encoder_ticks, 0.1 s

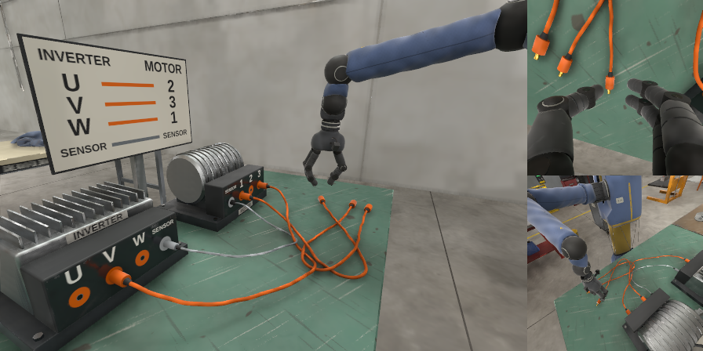R joints 114 51 -124 92 -71 9 83, 830 -475 99, 9 -2 -100, 69 72 5, 37, tips 0 -30 176, 15 29 178, -15 29 178. Torso joints 619. Base. Camera 360 299 389, 67 -68 -30, -71 -70 1
3349,2631,633,3099,1240,2155,2992,37,0,-30,176,15,29,178,-15,29,178,619,0,0,2048

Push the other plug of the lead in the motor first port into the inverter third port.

3320,2612,628,3027,1224,2205,2973,38,0,-31,176,15,29,178,-15,30,178,619,0,0,2048
